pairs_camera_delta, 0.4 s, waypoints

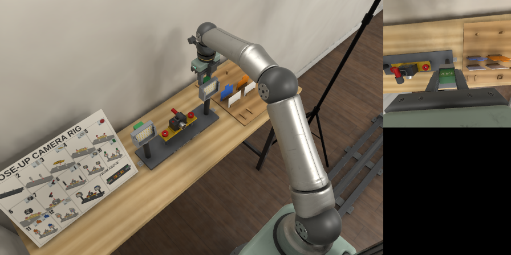R 52 -190 1182, -1 58 82, 73 -55 40, 35. Base. Camera 1060, 1 -58 -82

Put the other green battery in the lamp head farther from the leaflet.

position x=+0 y=+4 z=+6 rotation rx=-0.4 ry=-0.3 rz=-0.4 grip=-11 | base forward=+0 left=-1 turn_left=+0.0
